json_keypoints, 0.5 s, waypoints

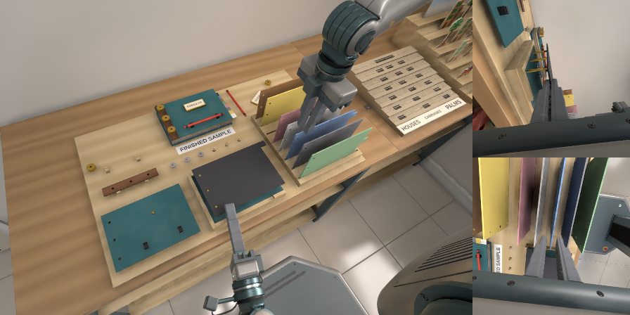R 480 -80 186, 0 1 -100, -100 0 0, 18. L 400 179 74, 96 -27 0, 0 0 100, 2. Base. Camera 201 310 695, 45 -30 -84, -47 -88 6
{"right": {"points": [479.6, -80.8, 305.6, 499.1, -80.1, 185.7, 461.2, -80.1, 185.5]}, "left": {"points": [284.5, 211.0, 74.0, 400.1, 178.8, 85.1, 400.2, 178.8, 63.2]}, "base": [0.0, 0.0, 0.000]}

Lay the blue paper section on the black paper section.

{"right": {"points": [479.6, -161.3, 305.6, 498.6, -161.6, 185.6, 459.9, -161.5, 185.7]}, "left": {"points": [284.5, 210.9, 70.5, 400.2, 178.8, 80.4, 400.1, 178.8, 60.0]}, "base": [0.0, -0.6, 0.000]}
